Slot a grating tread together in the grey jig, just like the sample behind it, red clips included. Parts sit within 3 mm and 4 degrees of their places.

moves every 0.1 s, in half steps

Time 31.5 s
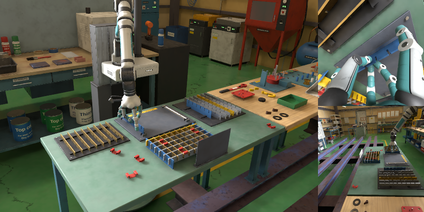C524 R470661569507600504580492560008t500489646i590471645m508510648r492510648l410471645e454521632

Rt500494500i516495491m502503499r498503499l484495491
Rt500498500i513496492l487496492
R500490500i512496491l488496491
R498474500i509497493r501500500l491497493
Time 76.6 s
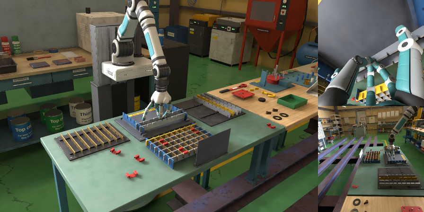C524 R507661581502600498560497420002t500492646i590471645m506507647r494507647l410471645e472521639

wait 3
R498498500t500506497m496495497r504495497
Rt500501500m500499500r500499500
Rt500499500m500501500r500501500
Rm500501499r500501499
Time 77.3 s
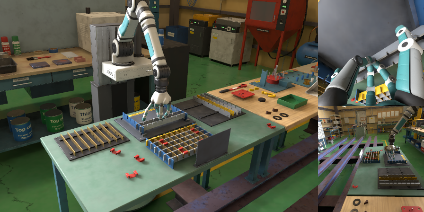C524 R507661581502600498560497420005t500490647i590471645m507508648r493509648l410471645e472521639

Rt500499499m500501499r500501499
Rt500499499m501501499r499501499
Rt500495500i502500499m503504500r497504500l498500499
R496498502t500494500i511496494r498504500l489496494
Rt500496500i516495491m502503500l487496492
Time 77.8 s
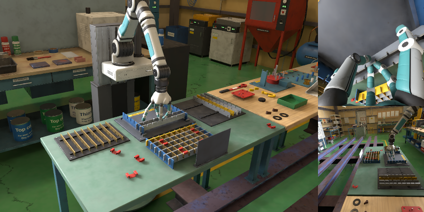C524 R507661581502600498560497420013t500486646i593470643m509511647r491511647l407470643e472521639

Ri515495490l487496492
R498490500i512496491l488496491
R498474500i508497493r500500499l491497493
R504462504500498500500i506498495l493498494
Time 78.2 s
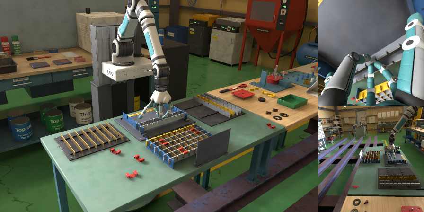C524 R507659581502600498560497420016t500484646i610464632m510513647r490513647l392465633e471520640

R512460512500492500500m499500500
R527466523500484500500l497499498
R543474536500474500500
R556480544502466500500
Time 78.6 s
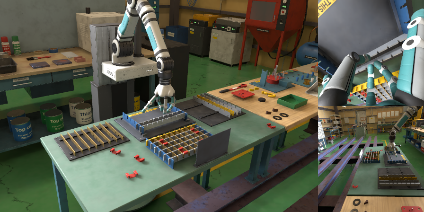C524 R513652586502600498570497428015t500484646i613463629m509513647r491513646l387463629e471517646

R560486548502464500500
R560490546500464500500
R560492548500464500500
R560492548502464500500
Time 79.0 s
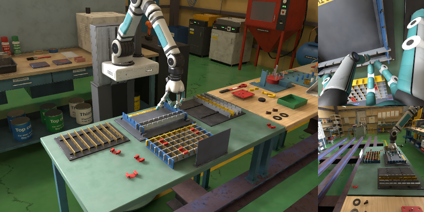C524 R527650596501600498587498450015t500484646i613463629m509513647r491513646l387463629e476516651

R560494548502464500500
R560496546500464498500
R558498546500464498500
R558498548502464500500
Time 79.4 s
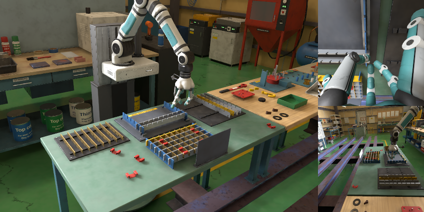C524 R541649606502600499597498476015t500484646i613463629m509513647r491513646l387463629e481517654

R560498548502464500500
R560500546500464500500
R558502546500464500500
R558502548500464500500
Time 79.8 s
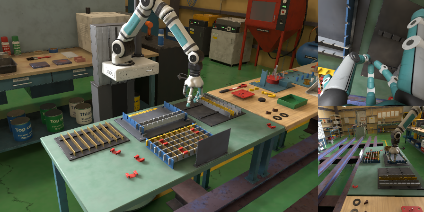C524 R553649615501600500600499500015t500484646i613463629m509513647r491513646l387463629e488520658

R560502548500464498500
R560504546500464498500
R558506546500464500500
R558510548500464500500
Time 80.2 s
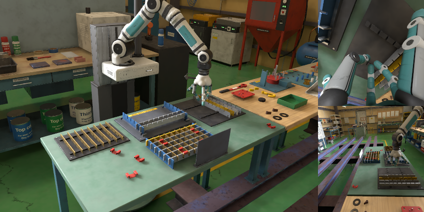C524 R568651627500600500595500531015t500484646i613463629m509513647r491513646l387463629e496524661

R560512548500464500500
R558516546500466500500
R552524542502468500500
R539526533502474498500
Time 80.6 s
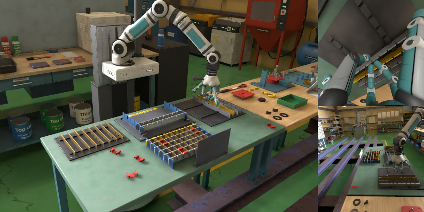C524 R581655637499600500584501555015t500484646i613463629m509513647r491513646l387463629e505531664

R521524517500486498500
R506516506
R498506502
R496502500
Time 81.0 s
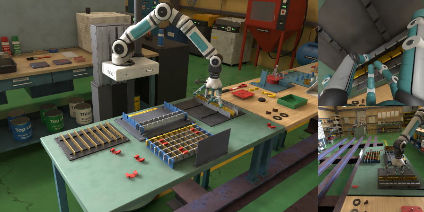C524 R584659639500600500580500560015t500484646i613463629m509513647r491513646l387463629e508534664

hold
R498500500
hold
hold
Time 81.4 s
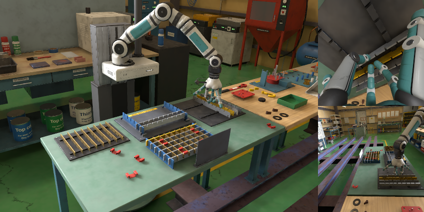C524 R584660639500600500580500560015t500484646i613463629m509513647r491513646l387463629e508534664

hold
R496508500
R496518500t500501500m499498499r501499500
R498524500t500504500m497496499r503497500
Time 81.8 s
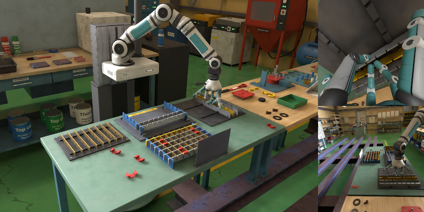C524 R584663639500600500580500560014t500485646i613463629m509512647r491512646l387463629e509535664

R498522500t500504500m497496500
R496512502t500504500m497496500r503496500
Rt500504500m497496500r503496500
Rt500504500m496495500r503496500
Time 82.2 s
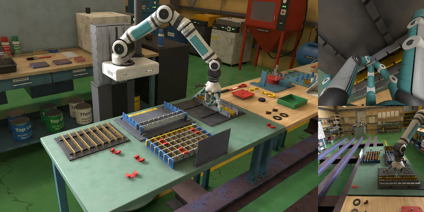C524 R584665639500600500580500560005t500490647i613463629m507508647r493509647l387463629e510536664

Rt500501500m495495502r504495501
R498498500t500499500m499500499r505494501
Rt500505497m496495495r504496496l501500501
Rt500510494i497501503m493492491r506493492l504501504
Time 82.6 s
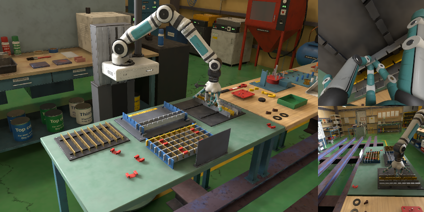C524 R584665639500600500580500560003t500490647i613463629m506506648r494506649l388463630e510536664

Rt500513493i493502506m492491492r508492490l506502505
Ri493503506l507502506
R498494500i493502505m492491493l506502505
R498486500i494502505m492490493l506502505
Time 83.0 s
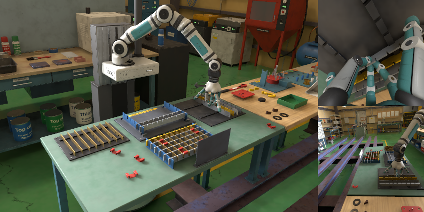C524 R584665639500600500580500560002t500491646i605466636m506507647r494507647l394465635e510536664

R498474500i494502504l506502505
R496464500i494502504
R496458500
R498464500t500510494i494502504
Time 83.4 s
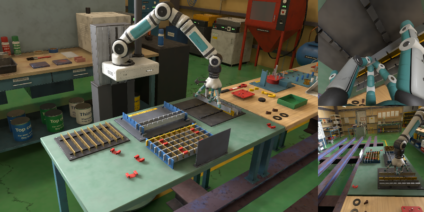C524 R584658639500600500580500560002t500491646i598468641m506507648r494507647l400467640e507533664

R498474500
R498486500
hold
hold
hold
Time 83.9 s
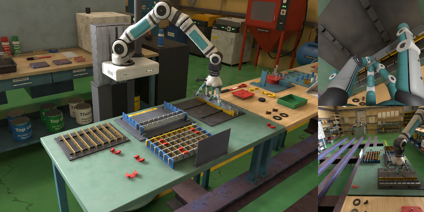C524 R584656639500600500580500560002t500491646i593469644m506506648r494507647l400467640e506532665

R494492500
R492486496500502500500
R482480491500508500500
R471476483500514500500
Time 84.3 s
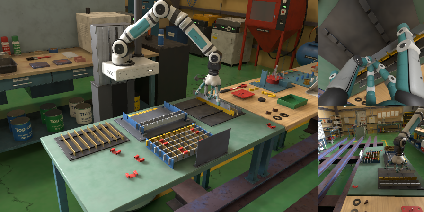C524 R582654638500600500583500556002t500491646i593470644m506506648r494507647l400467640e505530665

R457472476500522500500
R447470470500528500500
R439474464500532500500
R434478460500536500500
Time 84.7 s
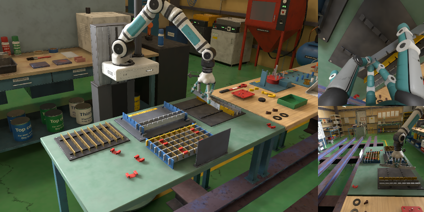C524 R570648631500600500593500537002t500491646i593470644m506506648r494507647l400467640e497524663

R432482459500536500500
R432484459500536500500
R432488459500536500500
R432490459500536500500
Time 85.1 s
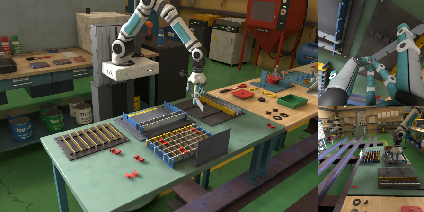C524 R556646621501600500600499510002t500491646i593470644m506506648r494507647l400467640e488519661

R430492459500536500500
R430492459500536500500
R432492459500536500500
R432494461500536500500
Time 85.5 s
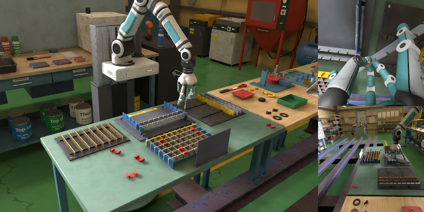C524 R541645612502600500598498482002t500491646i593470644m506506648r494507647l400467640e480515659

R432496461500536500500
R432496459500536500500
R432498459500536500500
R430500461500536500500
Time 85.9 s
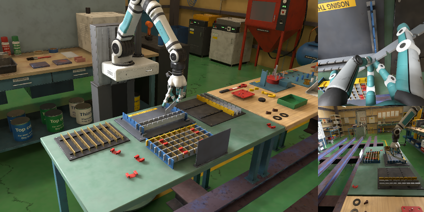C524 R527645603502600500590498456002t500491646i593470644m506506648r494507647l400467640e474513656

R432500459500536500500
R432504459500536502500
R432506461500536502500
R435508462498534500500
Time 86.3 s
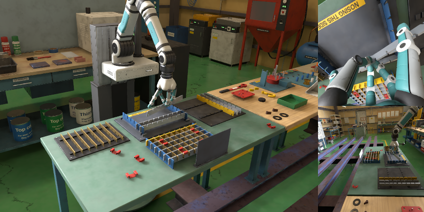C524 R512647594502600500574499433002t500491646i593470644m506506648r494507647l400467640e469513653

R443512466498530500500
R451514472500526500500i501500499m492489492
R463514477500520500500
R475512485500512500500
